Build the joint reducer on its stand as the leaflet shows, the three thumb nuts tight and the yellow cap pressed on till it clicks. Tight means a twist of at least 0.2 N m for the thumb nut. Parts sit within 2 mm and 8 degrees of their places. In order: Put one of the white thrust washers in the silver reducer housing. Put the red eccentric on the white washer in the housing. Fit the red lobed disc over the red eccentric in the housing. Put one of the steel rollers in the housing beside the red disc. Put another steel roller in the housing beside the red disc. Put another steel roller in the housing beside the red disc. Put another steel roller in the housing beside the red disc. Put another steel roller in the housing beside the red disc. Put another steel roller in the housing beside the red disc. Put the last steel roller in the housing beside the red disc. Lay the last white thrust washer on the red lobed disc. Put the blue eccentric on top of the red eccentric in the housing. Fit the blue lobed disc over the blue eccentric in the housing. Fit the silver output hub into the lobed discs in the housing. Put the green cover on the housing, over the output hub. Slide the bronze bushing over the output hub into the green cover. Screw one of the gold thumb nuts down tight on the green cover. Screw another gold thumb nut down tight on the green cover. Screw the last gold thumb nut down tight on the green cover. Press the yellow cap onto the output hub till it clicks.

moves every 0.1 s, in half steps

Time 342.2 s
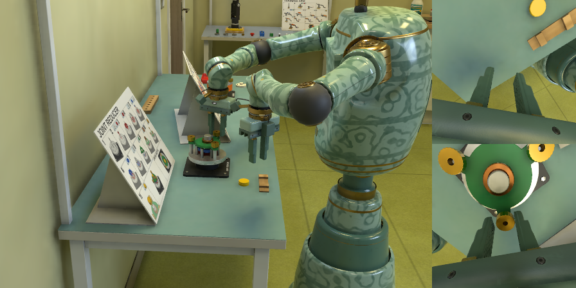C522 R504654649500600501408499539031e544598709 L532649579500600500579500561031e551584510

R500498500498388498500
R502498500500386500500
R502498500500388500500
R502498500500388498500
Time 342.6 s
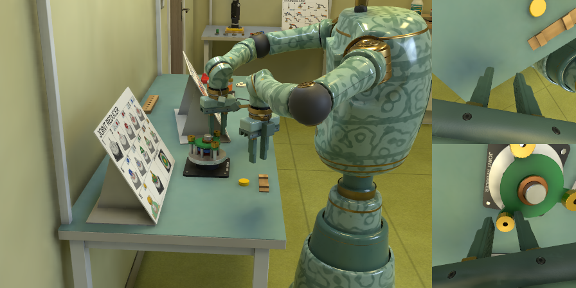C522 R504654649499600500409499458031e542592710 L532649579500600500579500561031e551584510

R502498500500388498500
R500498500498386498500
R500498500498386498500
R502500500498388500500
